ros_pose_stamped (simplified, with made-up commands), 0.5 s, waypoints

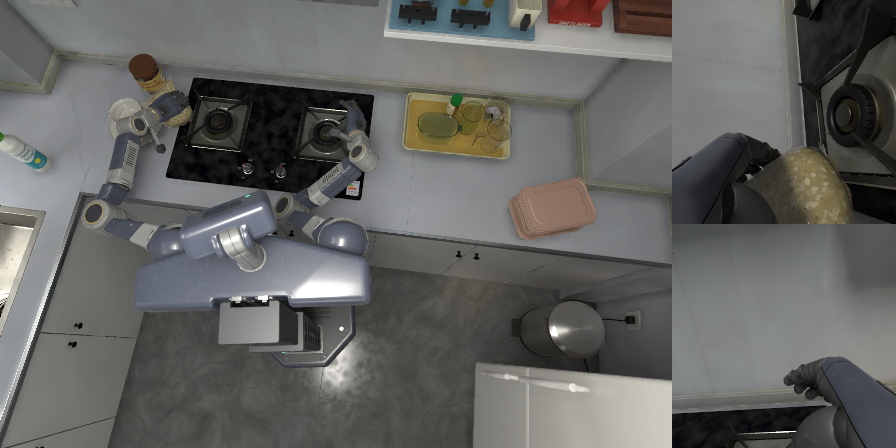R 549 -202 264, 47 56 -68, 87 -45 22, 96, tips 15 -11 124, 21 104 125, 3 104 125, -13 104 122, -28 103 103. L 675 388 172, 58 28 -76, -49 87 -5, 89, tips 18 5 125, 20 -100 126, 4 -98 125, -13 -99 121, -28 -95 107. Base. Camera -175 -213 1422, 30 2 -95, -3 -100 -3
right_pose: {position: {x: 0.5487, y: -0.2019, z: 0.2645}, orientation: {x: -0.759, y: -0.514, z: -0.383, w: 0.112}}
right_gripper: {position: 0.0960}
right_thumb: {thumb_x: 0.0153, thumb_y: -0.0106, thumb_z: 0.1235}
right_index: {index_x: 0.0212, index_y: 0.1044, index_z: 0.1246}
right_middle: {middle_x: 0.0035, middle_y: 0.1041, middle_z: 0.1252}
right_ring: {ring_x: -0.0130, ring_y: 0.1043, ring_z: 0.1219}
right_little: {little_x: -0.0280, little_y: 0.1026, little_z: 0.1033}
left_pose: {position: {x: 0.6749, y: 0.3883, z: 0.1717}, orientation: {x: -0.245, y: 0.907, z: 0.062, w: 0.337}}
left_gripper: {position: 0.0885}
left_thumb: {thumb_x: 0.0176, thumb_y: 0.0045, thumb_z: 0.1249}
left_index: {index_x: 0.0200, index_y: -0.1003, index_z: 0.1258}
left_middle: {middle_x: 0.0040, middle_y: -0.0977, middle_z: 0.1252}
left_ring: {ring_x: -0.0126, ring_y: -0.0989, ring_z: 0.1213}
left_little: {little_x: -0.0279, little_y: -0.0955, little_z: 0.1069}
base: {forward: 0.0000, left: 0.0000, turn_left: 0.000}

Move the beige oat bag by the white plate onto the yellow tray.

right_pose: {position: {x: 0.5482, y: -0.2022, z: 0.2651}, orientation: {x: -0.759, y: -0.514, z: -0.384, w: 0.112}}
right_thumb: {thumb_x: 0.0152, thumb_y: -0.0102, thumb_z: 0.1238}
right_index: {index_x: 0.0212, index_y: 0.1047, index_z: 0.1248}
right_middle: {middle_x: 0.0036, middle_y: 0.1050, middle_z: 0.1251}
right_ring: {ring_x: -0.0129, ring_y: 0.1044, ring_z: 0.1219}
right_little: {little_x: -0.0280, little_y: 0.1025, little_z: 0.1036}
left_pose: {position: {x: 0.6768, y: 0.3842, z: 0.1717}, orientation: {x: -0.242, y: 0.907, z: 0.062, w: 0.339}}
left_gripper: {position: 0.0741}
left_thumb: {thumb_x: 0.0155, thumb_y: -0.0130, thumb_z: 0.1268}
left_index: {index_x: 0.0205, index_y: -0.0940, index_z: 0.1272}
left_middle: {middle_x: 0.0044, middle_y: -0.0897, middle_z: 0.1250}
left_ring: {ring_x: -0.0126, ring_y: -0.0963, ring_z: 0.1220}
left_little: {little_x: -0.0278, little_y: -0.0948, little_z: 0.1074}
base: {forward: 0.0000, left: 0.0003, turn_left: 0.000}
